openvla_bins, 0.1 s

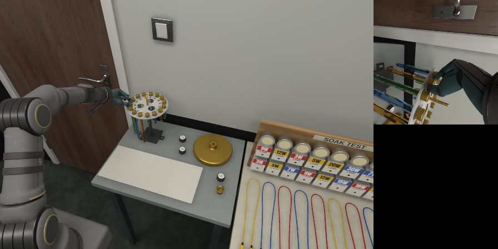R -248 -94 1015, 73 45 52, -5 -71 70, 3, tips 13 27 104, 13 51 105, 5 34 54. Base. Camera 847, 1 -72 -69

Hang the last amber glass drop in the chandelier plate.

128 128 128 128 128 128 0 127 122 130 126 133 130 128 128 128 128 128 128
